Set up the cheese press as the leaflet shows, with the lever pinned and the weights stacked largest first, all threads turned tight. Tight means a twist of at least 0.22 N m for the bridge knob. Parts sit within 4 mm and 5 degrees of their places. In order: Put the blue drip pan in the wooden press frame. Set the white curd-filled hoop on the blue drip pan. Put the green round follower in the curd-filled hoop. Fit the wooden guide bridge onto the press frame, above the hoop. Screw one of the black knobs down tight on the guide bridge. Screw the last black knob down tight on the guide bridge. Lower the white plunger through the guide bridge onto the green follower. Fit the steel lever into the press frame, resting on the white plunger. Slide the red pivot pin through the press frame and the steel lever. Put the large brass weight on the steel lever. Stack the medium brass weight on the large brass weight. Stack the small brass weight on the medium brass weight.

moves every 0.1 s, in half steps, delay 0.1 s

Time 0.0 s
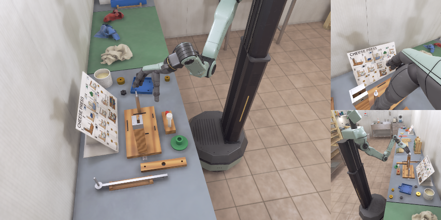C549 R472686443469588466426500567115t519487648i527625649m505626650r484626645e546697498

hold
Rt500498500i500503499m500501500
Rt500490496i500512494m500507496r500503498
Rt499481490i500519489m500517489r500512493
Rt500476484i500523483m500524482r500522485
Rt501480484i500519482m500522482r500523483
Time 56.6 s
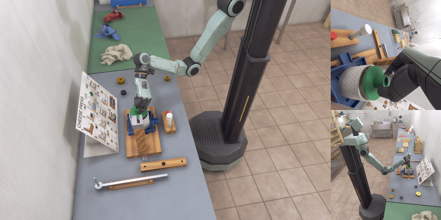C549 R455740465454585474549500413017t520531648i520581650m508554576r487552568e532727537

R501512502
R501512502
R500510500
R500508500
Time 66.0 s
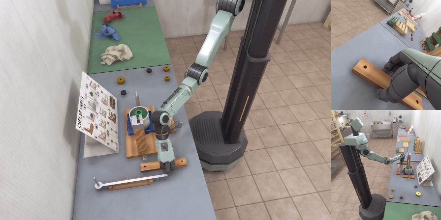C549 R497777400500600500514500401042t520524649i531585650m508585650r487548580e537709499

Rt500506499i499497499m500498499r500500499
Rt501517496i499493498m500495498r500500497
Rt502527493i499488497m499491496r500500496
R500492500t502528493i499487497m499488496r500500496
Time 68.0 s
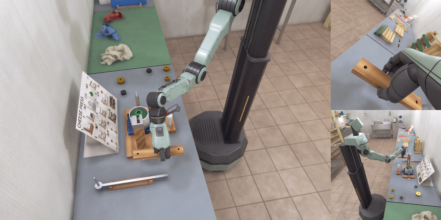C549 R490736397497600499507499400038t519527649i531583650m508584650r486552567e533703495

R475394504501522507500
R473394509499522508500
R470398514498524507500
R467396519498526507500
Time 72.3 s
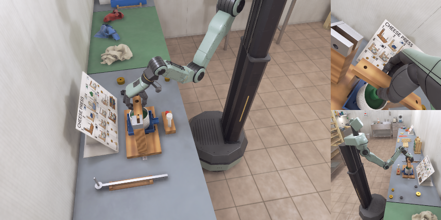C549 R456727458499600502401500485038t519527649i531583650m508584650r486552567e535720515

R500510500
R500510500
R500510500
R500508500t504527493
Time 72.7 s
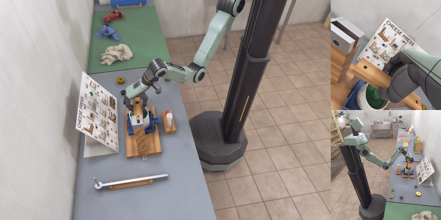C549 R456729458499600502401500485038t519527649i531583650m508584650r486552567e536721516

R501508502
R501510502
R500510500
R500510500
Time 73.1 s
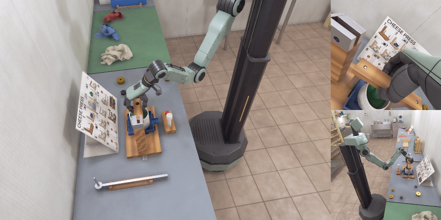C549 R456732458499600502401500485038t520527649i531583650m508584650r486552567e537722516

R501510502
R501510502
R500510500
R500510500
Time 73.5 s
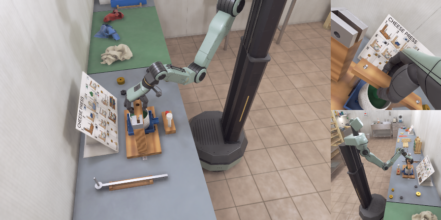C549 R456734458499600502401500485038t520527649i531583650m508584650r486552567e538722517

R500508500
R500504500
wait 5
R501502502
hold
hold
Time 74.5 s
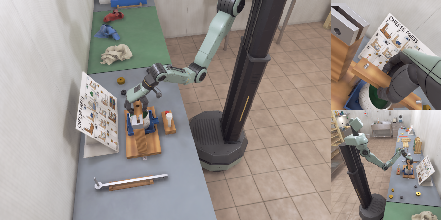C549 R456736458499600501401500485038t520527649i531584650m508584650r486552567e538723518

R500502500t501518496i499491498m500492497
Rt500504500i500498500m500498500
Rt500499500i500501500m500501500
hold
Ri500501500m500501500
Rt501500500i500501500m500501500
Rt500497500i500504500m500504500
Rt500493500i500508500m500507500r500498504
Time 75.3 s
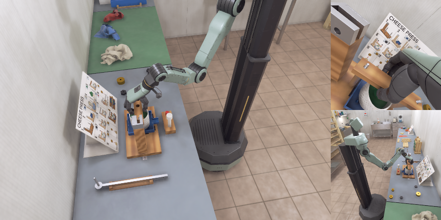C549 R456736458499600502401500485043t520524649i531586650m508586650r486552567e538723518

Rt500495500i500506500r500499506
Rt500498500m500503500r500499506
Rr500499507
Rr500499506
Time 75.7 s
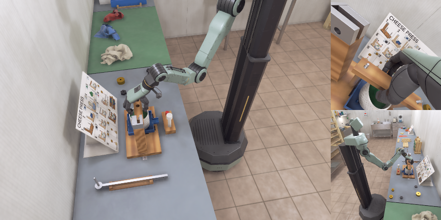C549 R456736458499600502401500485055t520519649i531593650m508593650r487550574e538723518

R501496502r500499504
R501484504r500499502
R499472508
R498466510
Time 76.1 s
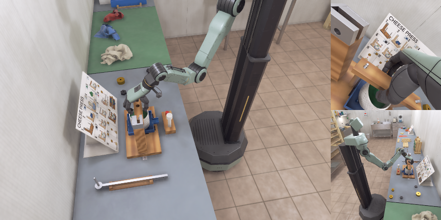C549 R456734459499600502401500485055t520519649i531593650m508593650r487548579e537722517

R498470510
R499484506
hold
R500500500
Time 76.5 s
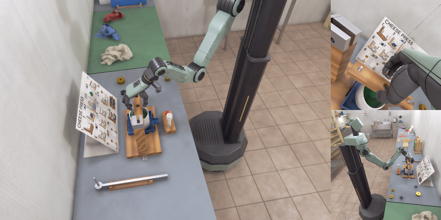C549 R456729460499600502401500485055t520519649i531593650m508593650r487548579e536721517

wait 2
Rt500496501i499507502m499492497
Rt500485502i495515502m498474482
Rt500477500i493522500m499463459
Rt500476498i491523497m501473451
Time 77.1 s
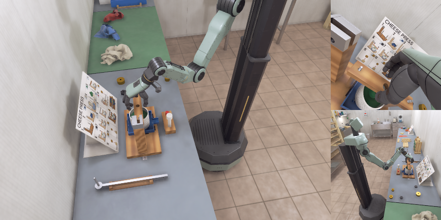C549 R456729460499600502401500485061t519508651i528605652m506572637r487548579e536721517

Rt500483497m502488463
Ri496508498m501497486
Rm500499494
Rm500500497
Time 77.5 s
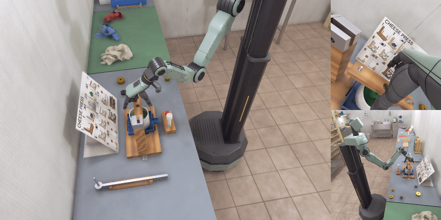C549 R456729460499600502401500485081t519488648i520625649m508552592r487548579e536721517

R499500506t500506501i500498501
R499504521t500510501i500495501
R497510544t500511501i500492501
R494514572500498500500t500510500i500491501
